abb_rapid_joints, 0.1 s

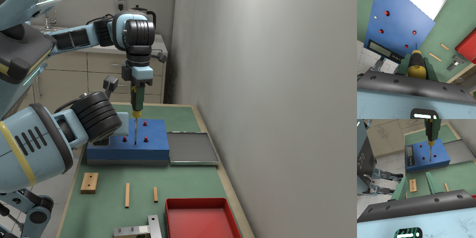R joints 105 82 -61 117 -39 70 -59, 408 -261 1037, 0 83 -56, 100 0 1, 48. L joints 137 -2 -85 72 -75 98 -84, 487 -81 1030, 0 -1 -100, 33 -94 1, 33. Torso joints 356. Base. Camera 463 -920 1393, 17 89 -43, 99 -14 9
T_ROB_R: MoveAbsJ [105.2,82.4,-61.2,116.8,-39.2,70.5,-59.1], vmax, fine, tool0;
T_ROB_R: g_MoveTo 48.4;
T_ROB_L: MoveAbsJ [137.1,-2.5,-84.9,72.2,-75.2,98.5,-84.1], vmax, fine, tool0;
T_ROB_L: g_MoveTo 32.9;
Set_torso [355.5];
Set_base [0.0,0.0,0.0];

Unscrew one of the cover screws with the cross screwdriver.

T_ROB_R: MoveAbsJ [105.3,82.3,-61.1,116.6,-39.2,70.6,-59.1], vmax, fine, tool0;
T_ROB_L: MoveAbsJ [138.9,-2.3,-88.0,72.5,-72.9,95.9,-55.5], vmax, fine, tool0;
T_ROB_L: g_MoveTo 0.4;
Set_base [-0.2,0.1,0.0];
